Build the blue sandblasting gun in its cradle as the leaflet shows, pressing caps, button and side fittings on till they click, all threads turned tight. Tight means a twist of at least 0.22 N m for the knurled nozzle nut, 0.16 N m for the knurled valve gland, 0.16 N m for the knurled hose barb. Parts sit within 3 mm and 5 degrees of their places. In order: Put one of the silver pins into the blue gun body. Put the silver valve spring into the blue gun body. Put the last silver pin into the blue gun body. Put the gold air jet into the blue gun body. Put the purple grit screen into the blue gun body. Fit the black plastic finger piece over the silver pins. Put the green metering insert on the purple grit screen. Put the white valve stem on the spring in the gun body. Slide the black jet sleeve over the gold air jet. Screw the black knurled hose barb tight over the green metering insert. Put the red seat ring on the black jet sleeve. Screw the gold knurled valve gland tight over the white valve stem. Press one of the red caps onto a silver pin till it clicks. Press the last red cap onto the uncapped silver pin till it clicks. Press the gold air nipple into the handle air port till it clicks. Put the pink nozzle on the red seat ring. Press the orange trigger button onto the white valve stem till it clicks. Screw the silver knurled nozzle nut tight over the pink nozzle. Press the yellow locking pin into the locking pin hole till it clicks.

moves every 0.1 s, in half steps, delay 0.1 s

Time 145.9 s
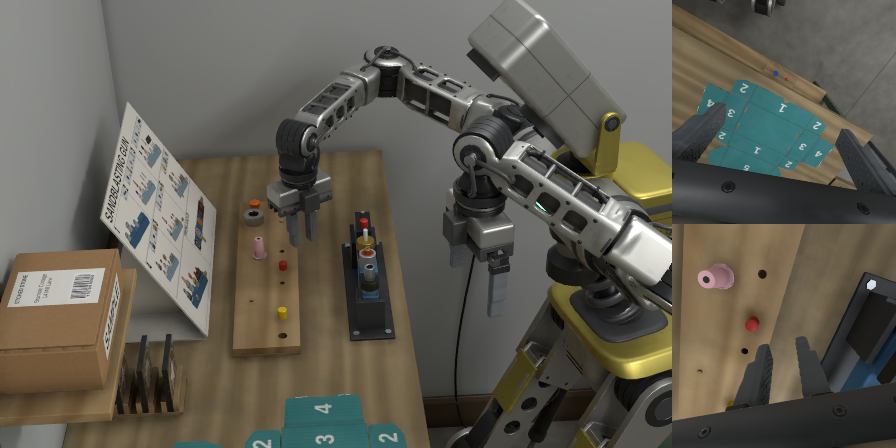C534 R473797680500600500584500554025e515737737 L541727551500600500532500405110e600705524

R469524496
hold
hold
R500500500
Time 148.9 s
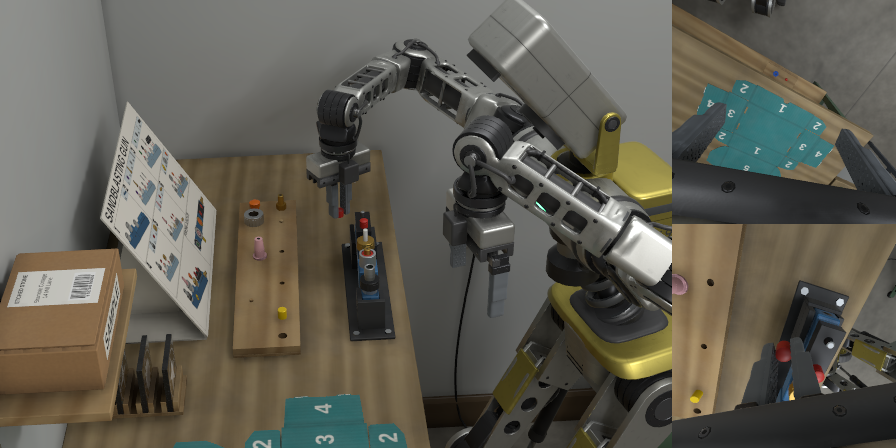C534 R499783692499600499584501554015e535740755 L541727551500600500532500405110e599705524

R536494512
R516502506
hold
hold
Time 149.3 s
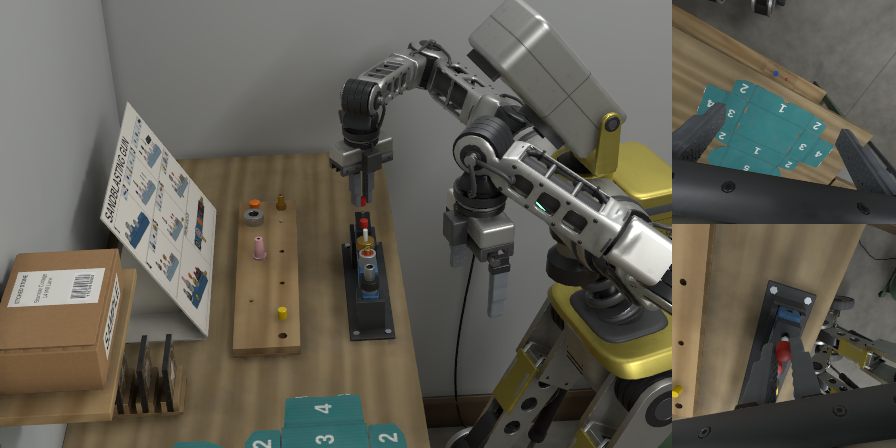C534 R505782694500600500584501554015e539741757 L541727551500600500532500405110e599705524

hold
R500506500
R502512499
R502516499
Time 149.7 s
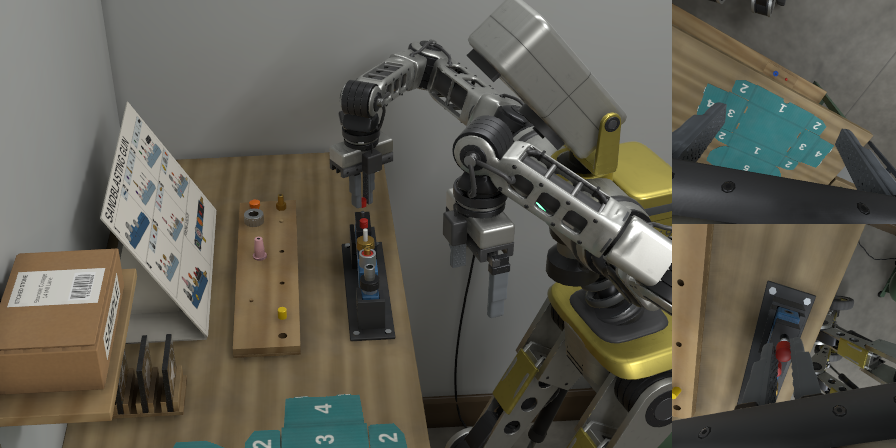C534 R505783694500600500584500554015e539741757 L541727551500600500532500405110e599705524

R500516500
R498520501
R500522500
R500516500
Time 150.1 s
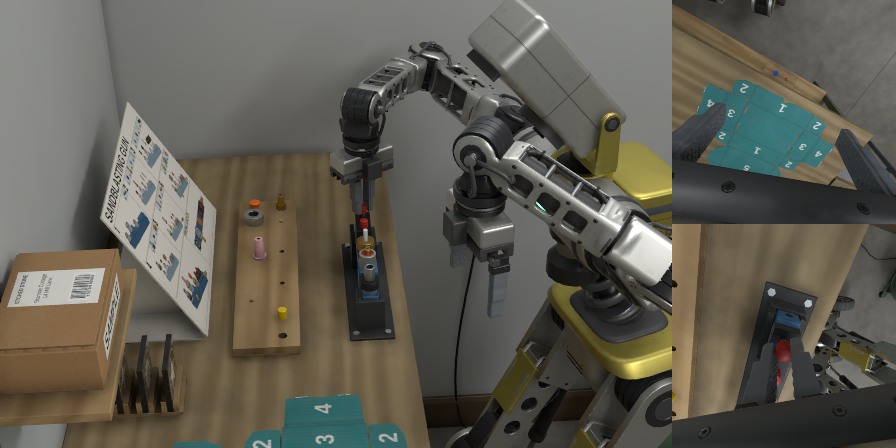C534 R505787694500600500584500554015e539742757 L541727551500600500532500405110e599705524

hold
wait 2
R500510500
R500516500
R500522500
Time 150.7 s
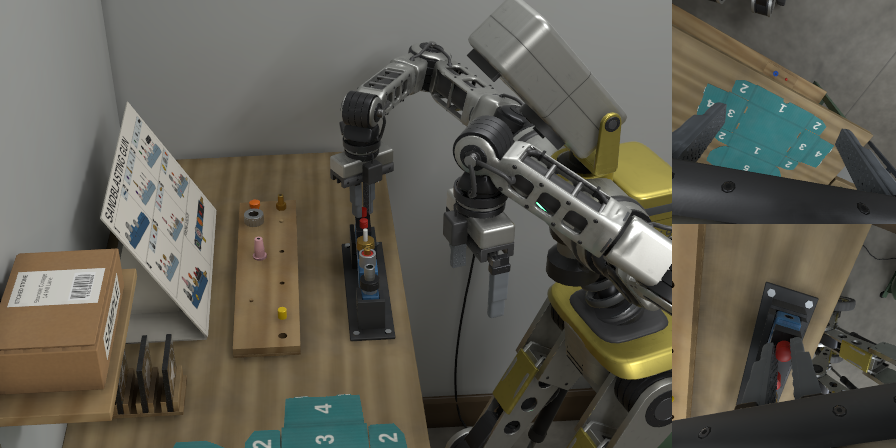C534 R505788694499600500584501554015e539743758 L541727551500600500532500405110e599705524

R500526500
R500526500501500497500
hold
hold
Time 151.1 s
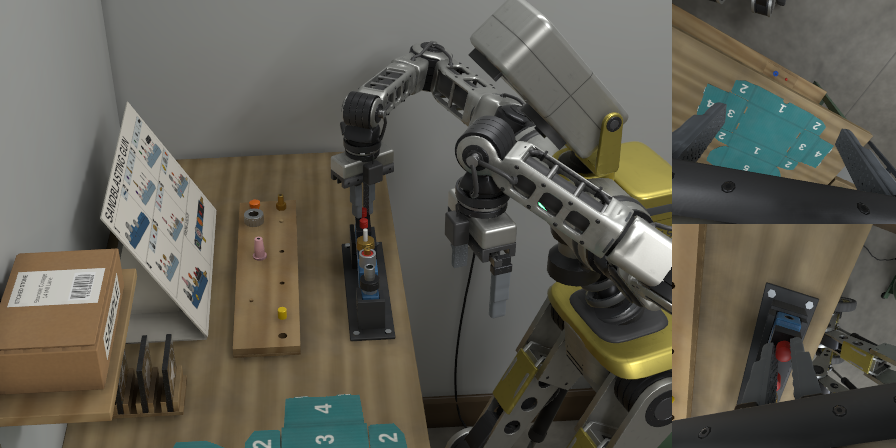C534 R505788694499600500584501554015e539742757 L542727551500600500532500405110e600705524

R500514500
R500504500499500498510
R502502499499500498507
R502498499500500500500
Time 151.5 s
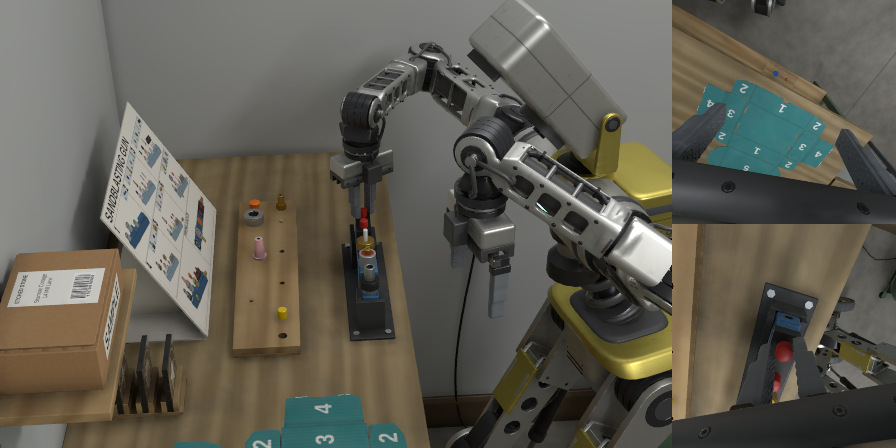C534 R505789694500600500584500554025e539743757 L541727551500600500532500405110e599705524

R502488499
R498478501
R492468505502500503500
R483466513506498506500
